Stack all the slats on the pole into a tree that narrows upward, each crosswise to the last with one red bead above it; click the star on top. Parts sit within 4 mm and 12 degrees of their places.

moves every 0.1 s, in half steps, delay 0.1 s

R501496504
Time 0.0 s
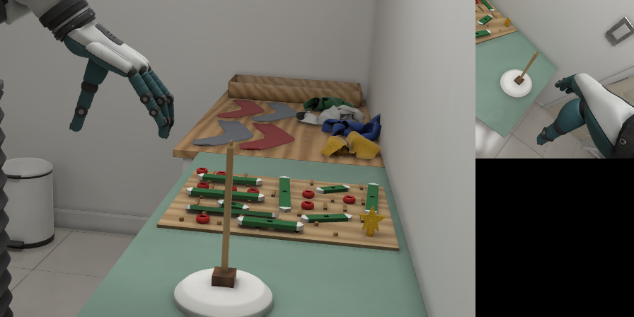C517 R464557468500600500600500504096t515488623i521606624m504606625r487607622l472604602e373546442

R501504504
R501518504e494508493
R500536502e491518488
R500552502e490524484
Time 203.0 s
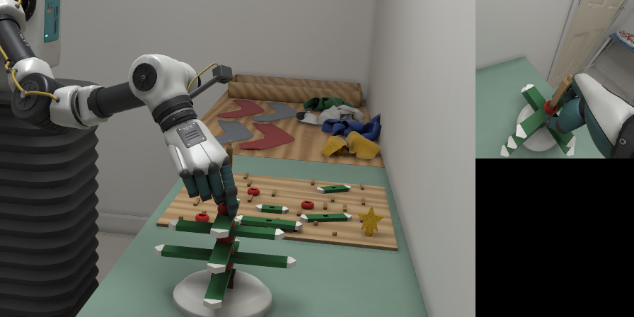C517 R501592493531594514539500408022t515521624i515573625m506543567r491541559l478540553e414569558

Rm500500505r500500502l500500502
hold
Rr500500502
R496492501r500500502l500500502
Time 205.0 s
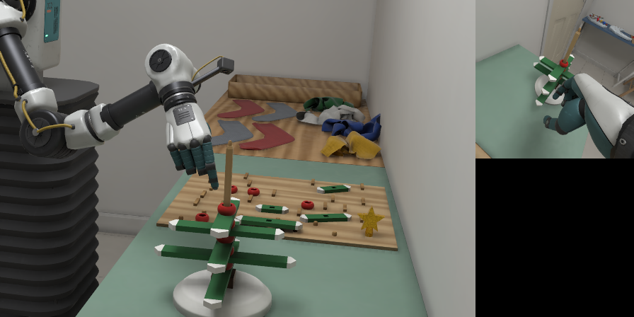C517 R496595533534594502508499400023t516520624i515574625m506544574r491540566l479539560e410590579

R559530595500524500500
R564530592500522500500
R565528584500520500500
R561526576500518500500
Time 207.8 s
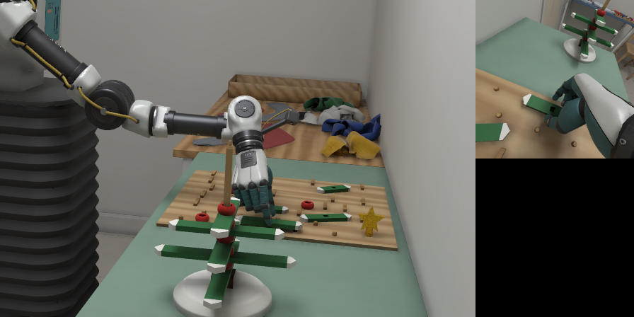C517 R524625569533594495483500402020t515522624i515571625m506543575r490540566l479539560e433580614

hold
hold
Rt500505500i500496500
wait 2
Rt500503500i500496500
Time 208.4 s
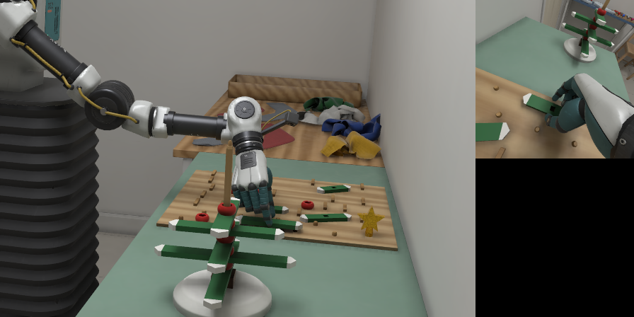C517 R524625569533594495483501401015t515525624i515569625m506543574r490540566l479539560e433580614

Rt500503500
Rt500503500i500496500
Rt500503500i500496500
Rt500503500i500496500
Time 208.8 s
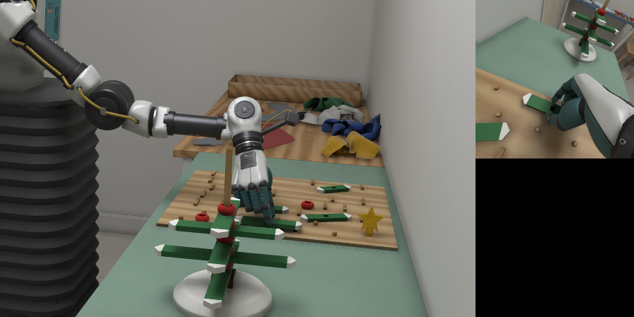C517 R524625569533594495483501401010t515529624i515565625m506543574r490540566l479539560e433580614

Rt500504500i500496500
Rt501500500i500499500
Rt501505498i501494498m500500499r500500499l500500499
Rt500507498i501492498m500500497r500500497l501500497
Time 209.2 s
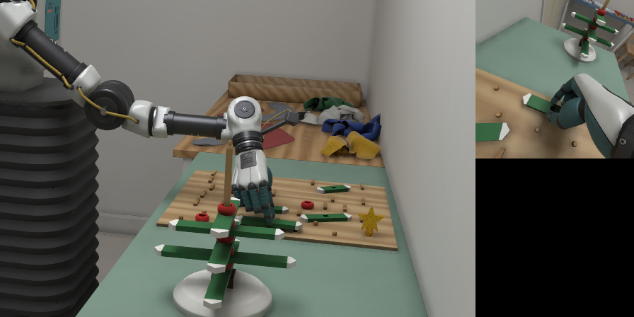C517 R524625569533594495483500401006t515532624i515562626m506543574r490540566l479539560e433580614

hold
Rt500505499m500500497r500500497l501501497
Rt500506499i501494498m500500497r500500497l501500497
Rm500500497l501500498
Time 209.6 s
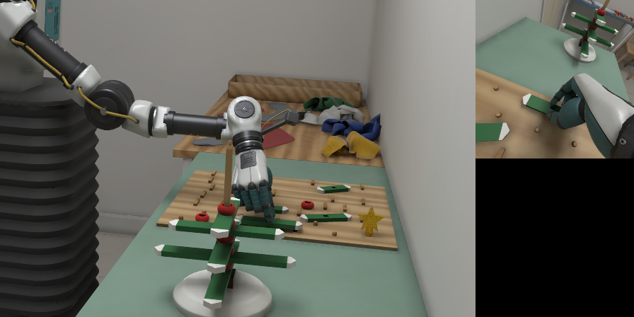C517 R524625569533594495483500402002t516534624i516559625m506544571r490540563l479539557e433580614

Rt500508497i501492497m500500497r500500497l500500498
R499496502t501511496i502490496m500500497l500500498
R499486502t501513496i502488496m500500497r500501497l500500498
R498470500i502487495m500500497l500501498
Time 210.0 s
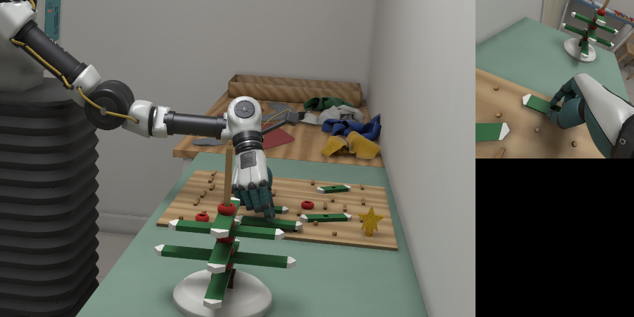C517 R524625569533594495483501401002t516534624i516558625m506544568r490540560l479540554e433580614

R497440497t501514495m500500497r500501498
R494416491r500501498l500501499
R488402474m500501498l500501499
R482400457500498500500
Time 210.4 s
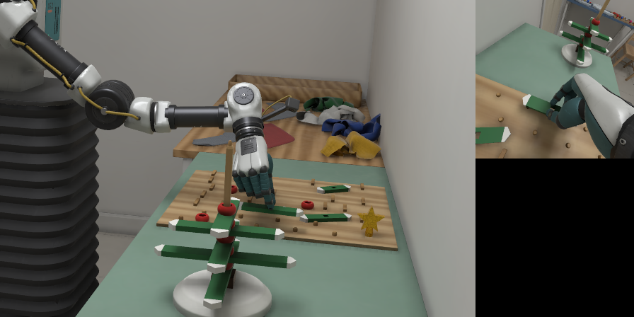C517 R524615568534594495483501401002t515534624i516558625m507544564r490541557l478541552e434580614

R479398443r500502499l500501499
R476398440
R476400440500498500500
R476400440
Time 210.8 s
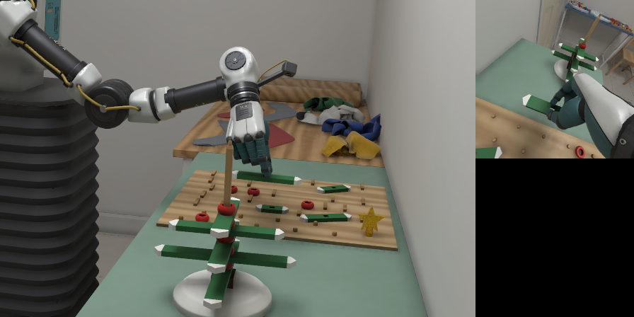C517 R520596558534594495484501401002t515534624i516558625m507545563r490543556l478542551e435578608

R476402440
R475402438498498500500
R472404433
R471410427
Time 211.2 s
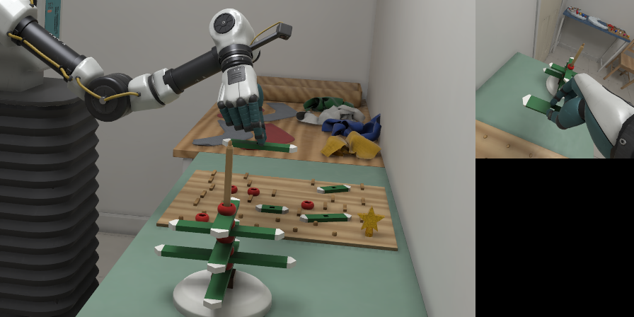C517 R515576545534594496485501401002t515534624i516558625m507545563r490543556l478542551e438571598

R467420419500498500500
R466430414
R462442408
R461450402
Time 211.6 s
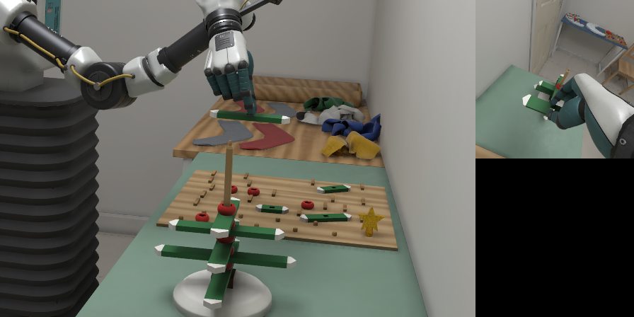C517 R509560528534594496487501401002t515534624i516558625m507545563r490543556l478542551e439563585

R460464398498498500500
R460476396
R460486396
R461492404500500498500t501515495i502486495
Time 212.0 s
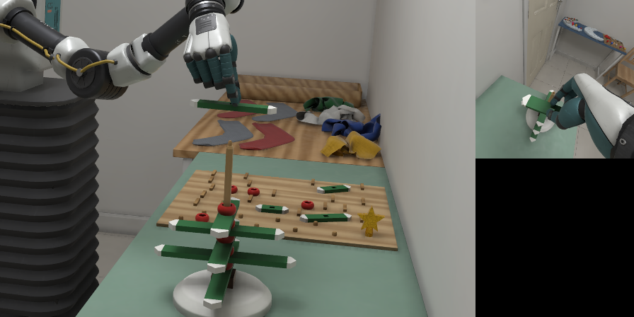C517 R501553507533594496488500401002t515534624i516558625m507545563r490543556l478542551e435556571

R471494429
R479494455
R490496482
hold
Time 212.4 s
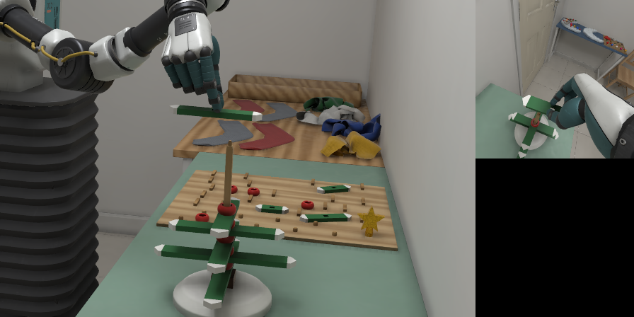C517 R496553491534594497488501401002t515534624i516558625m507545563r490543556l478542551e430551562

hold
hold
hold
hold
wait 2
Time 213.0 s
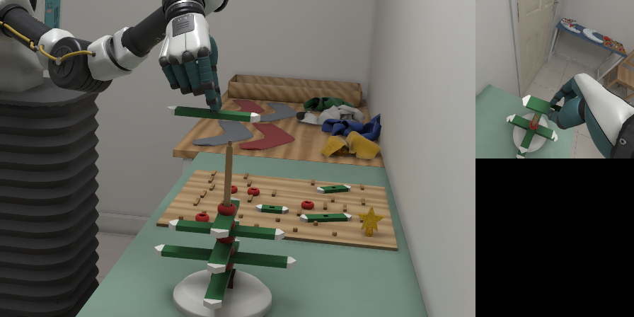C517 R495553490534594496488500401002t515534624i516559625m507545563r490543556l478542551e430551562

R511500510500500498500
R524508513499502496500
R530520516501502496500
R528528514501504496500
R514532509
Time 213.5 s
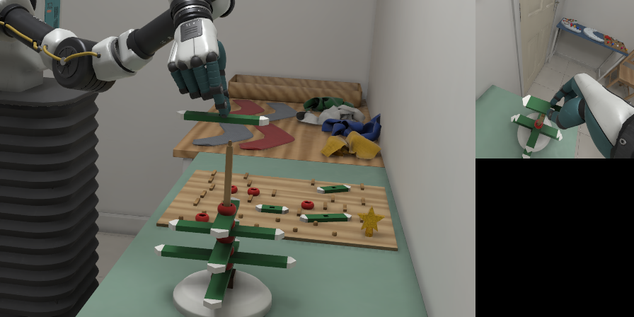C517 R499554491535593496487500401002t515534624i516559625m507545563r490543556l478542551e432551564

R503530505
R497526503
R497522503
R499518502
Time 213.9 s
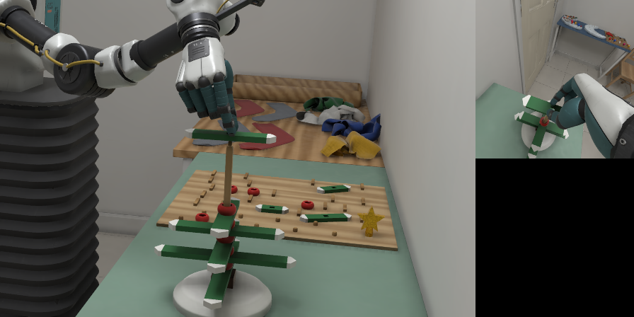C517 R502562493537593496485501401002t515534624i516559625m507545563r490543556l478542551e431554565

R499514502
R499508502
hold
hold
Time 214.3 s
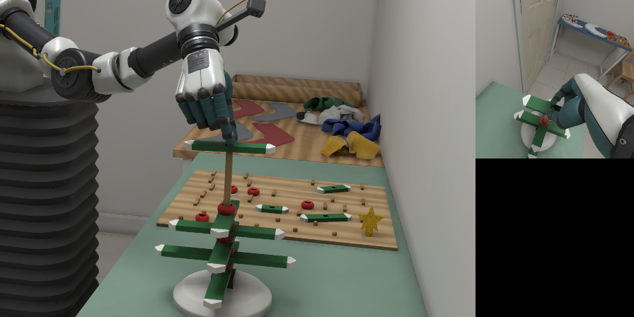C517 R502566492537593496486501401002t515535624i516559625m507545563r490543556l478542551e430557565

hold
R497508503
R497524503
R497550503
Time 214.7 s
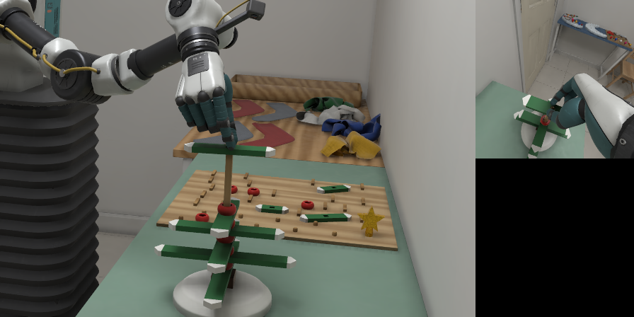C517 R502568492537593496486501401002t515535624i516559625m507545563r490543556l478542551e430557565

R499566502
R499574502
R497568503
R497550503
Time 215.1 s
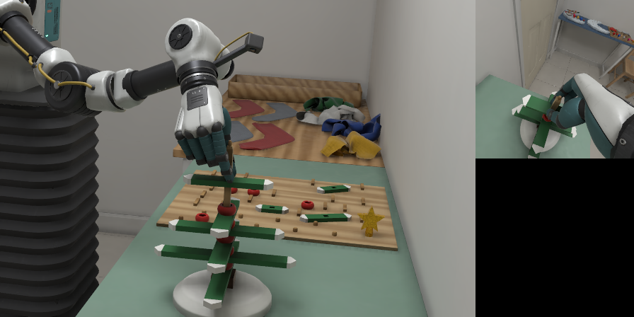C517 R502581492536593496486501401002t515535624i516559625m507545563r490543556l478542551e427563566

R499530502
R499510502
hold
R497496503
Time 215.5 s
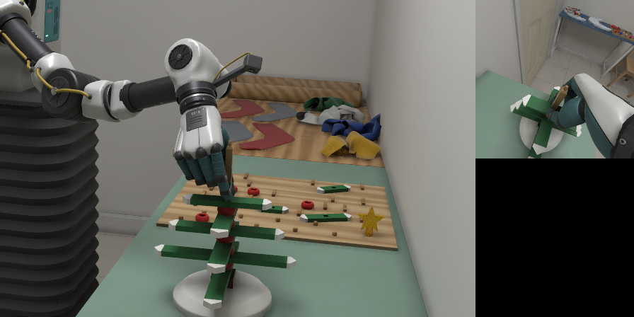C517 R502588492537593496486501401002t515535624i516559625m507545563r490543556l478542551e425567566

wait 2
Rt501512496i502488495r500500501l500500501
Rt501501499i501498498m500499505r499500503l501498502
Rt500490500i499510500m500499509r500498507l501499505
Rt500486501i499514501m500499506r500497508l501498504
Rt500487501i499514501r500498506l500499503
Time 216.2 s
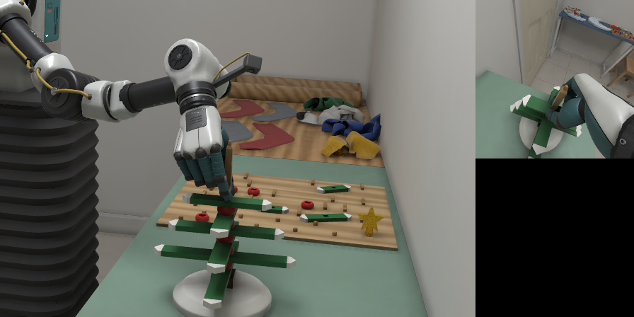C517 R502588492537593496486501401004t515533623i516560624m507544568r490542559l478540553e425567566

Rm500500502r500499503l500500502
Ri500502500r500500502l500500502
Rm500500504
Rl500500502
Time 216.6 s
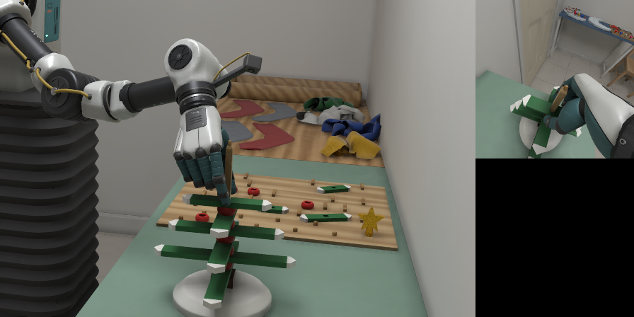C517 R502588492537593496486501401023t515520624i515574625m507543572r490540565l478540557e425567566

hold
hold
Rl501499501
R495488503
R491476504
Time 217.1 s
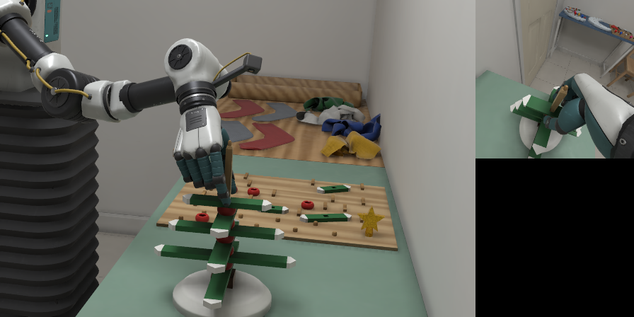C517 R502588492537593496486501401023t515520624i515573625m507543574r490540566l479539559e425567566

R477462505
R457452510
R446452517500498500500
R450460524500494500500
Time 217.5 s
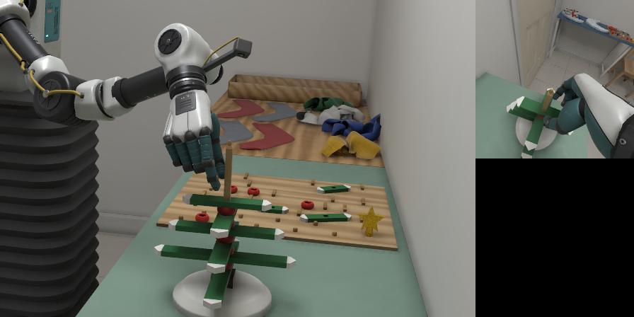C517 R496581493537593495485501401023t515520624i515573625m507543574r490540566l479539560e422568564

R466478539500490500500
R482500555500484502500
R493526569500480502500
R498550579500478502500
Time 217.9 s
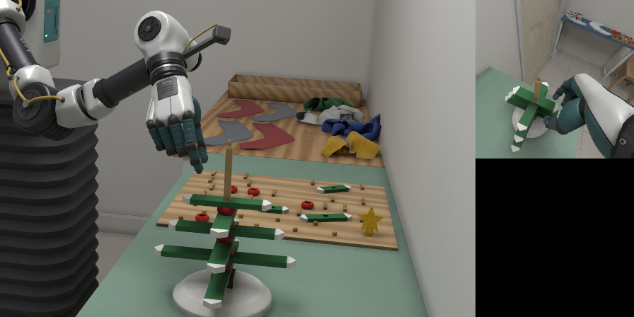C517 R490578502537593498494500400023t515520624i515573625m507543574r490540566l479539560e413574561

R496566581500476502500
R496576579500476502500
R495580575500478502500
R497582575500478502500
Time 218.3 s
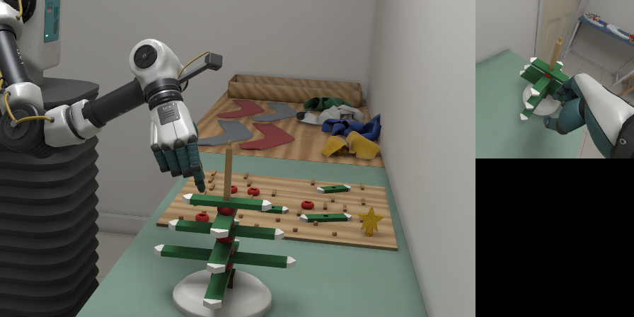C517 R489593518535594504510500400023t515520624i515573625m507543574r490540566l479539560e404585566

R496580573498478500500
R497574566498480500500
R496562554500484500500
R496542538500490500500
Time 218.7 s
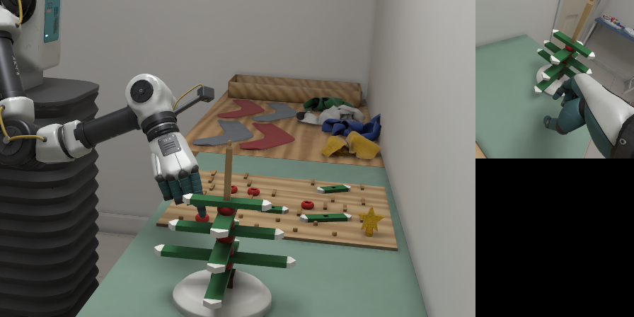C517 R489609532533594508524500403023t515520624i515573625m507543574r490540566l479539560e396595575

R497522521500494500500
hold
R499498504
hold
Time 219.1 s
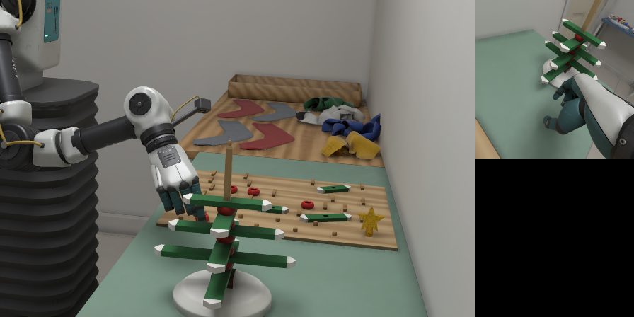C517 R489614536533594509528500404023t515520624i515573625m507543574r490540566l479539560e394598579

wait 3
R500496502
hold
R500496502
hold
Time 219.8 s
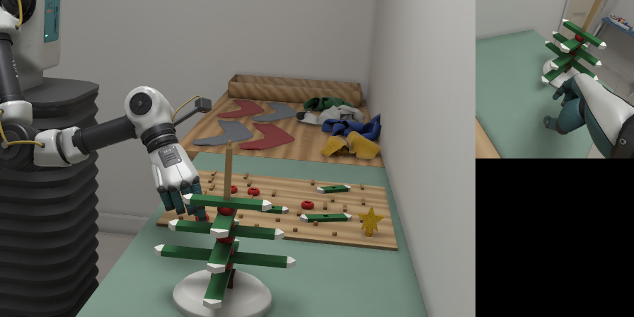C517 R489614536533594509528500404023t515520624i515573625m507543574r490540566l479539560e394598579

hold
B499503504
B497512516
B493524533
B489536550
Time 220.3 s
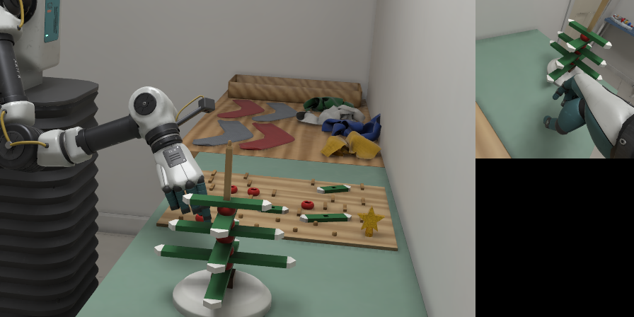C517 R492615541533594511531500405023t515520624i515573625m507543574r490540566l479539560e395598582

B486544562
R497492507 B485549568
B485549569
B486545564
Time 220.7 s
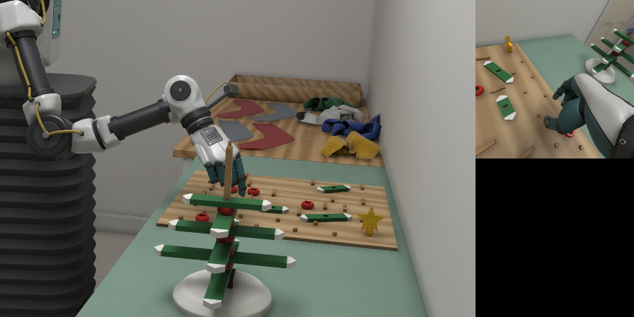C517 R507614585530594516547500412023t515520624i515573625m507543574r490540566l479539560e404598605

B488537553
B491527539
B496514521
hold
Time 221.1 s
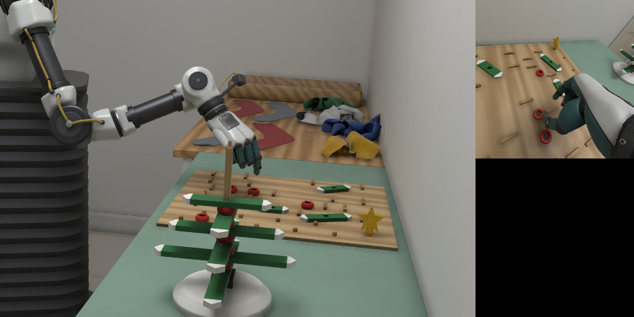C517 R514613620528594520559500419023t515520624i515573625m507543574r490540566l479539560e410598626

hold
hold
hold
hold
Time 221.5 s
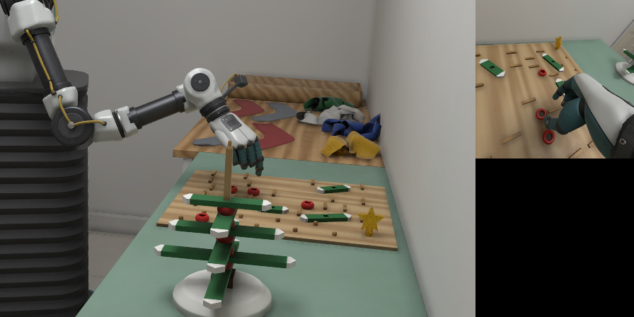C517 R515614619527594520559500419023t515520624i515573625m507543574r490540566l479539560e410598628

hold
hold
hold
hold
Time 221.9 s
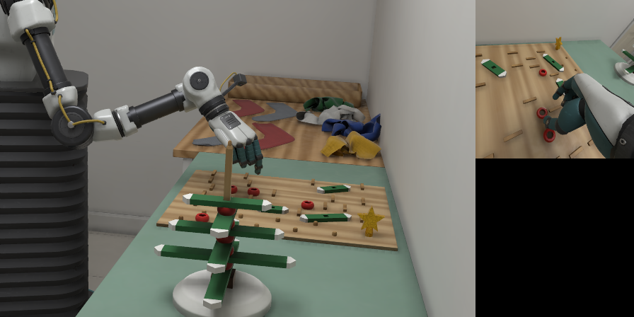C517 R514614620528594520559500419023t515520624i515573625m507543574r490540566l479539560e410598628

hold
R501506504
R504518507
R509536510
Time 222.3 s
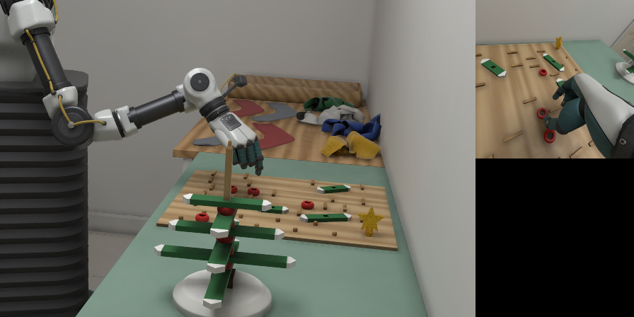C517 R515615620528594520559500419023t515520624i515573625m507543574r490540566l479539560e410598628

R513544511
R508544508
R501536506
R498526500
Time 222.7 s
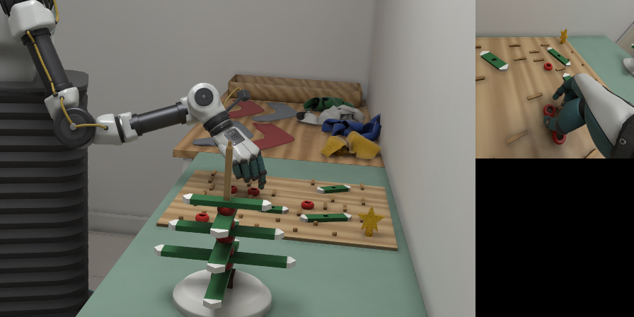C517 R517624622527594520559500419023t515520624i515573625m507543574r490540566l479539560e410599632

R496518501
R499508502
hold
hold
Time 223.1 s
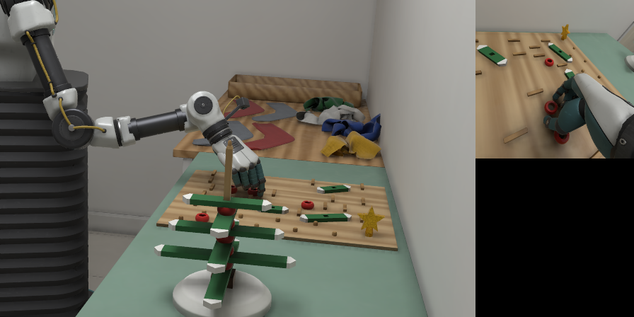C517 R517628622528594520559500419023t515520624i515573625m507543574r490540566l479539560e409600633

hold
Rt500505500i500495500
hold
Ri500495500
Rt500504500i500495500
Ri500495500
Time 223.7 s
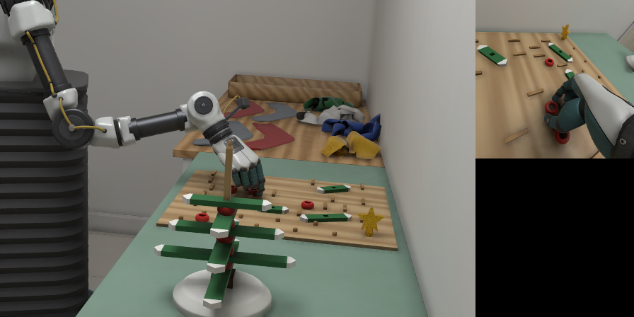C517 R517628622528594520559500419017t515524624i515569625m507543574r490540566l479539560e409600633

Rt499504500i500495500
Rt500503499i501496499
Rt500509498i501490497m500500497r500500498l500501498
Rt501516496i502484495r500500497l501500497
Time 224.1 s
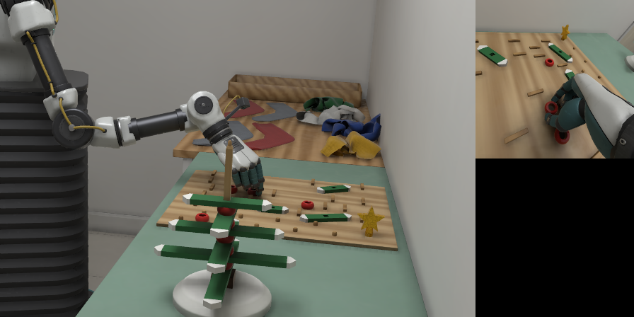C517 R517628622528594520559500419014t515526624i515566626m507543574r490540566l479539560e409600633

Rt502517495i502484495m500500497l501500497
Rt502518495i503484495m500500497r500500497l501500498
Rm500500497r500500497l500500498
Ri503483495m500500497r500500497l500500498
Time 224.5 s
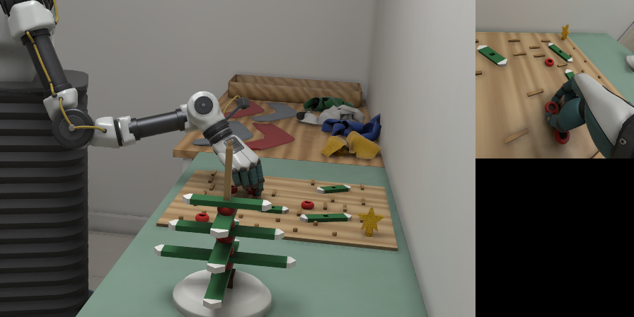C517 R517628622528594520559500419012t515527624i515565625m507544571r490540563l479539556e409600633

Rm500500497r500500497l500500498
hold
Rm500500497r500501497l500501498
R498490500
R498478500m500500497l500501498
